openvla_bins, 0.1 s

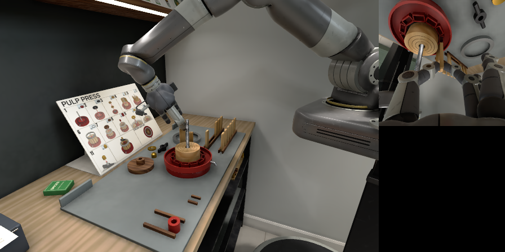R -33 -7 787, 50 70 51, -37 -36 86, 3, tips 0 -15 175, 30 99 175, 0 11 178, -30 95 176. Base. Camera 429, -2 -94 -35

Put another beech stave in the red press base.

128 129 128 128 128 128 0 128 128 128 128 128 128 128 128 128 128 128 128 128 128 128
